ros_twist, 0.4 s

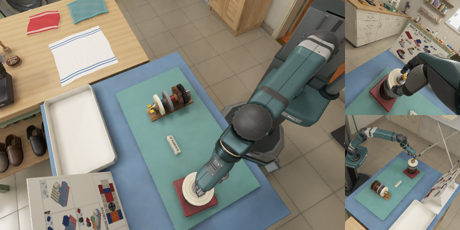R 719 -4 1084, 5 17 -99, 96 -26 0, 28, tips 16 16 124, 15 73 125, 6 43 74. Base. Camera 820 -22 1647, -31 -34 -89, -67 74 -4

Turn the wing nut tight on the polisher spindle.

twist: {linear: {x: -0.050, y: -0.104, z: 0.000}, angular: {x: -0.30, y: 0.07, z: 0.26}}
gripper: {position: 0.030}
thumb: {thumb_x: 0.000, thumb_y: 0.000, thumb_z: 0.000}
index: {index_x: -0.001, index_y: 0.007, index_z: 0.000}
middle: {middle_x: 0.000, middle_y: 0.000, middle_z: 0.000}
cmd_vel: {linear: {x: 0.000, y: 0.000}, angular: {z: 0.003}}
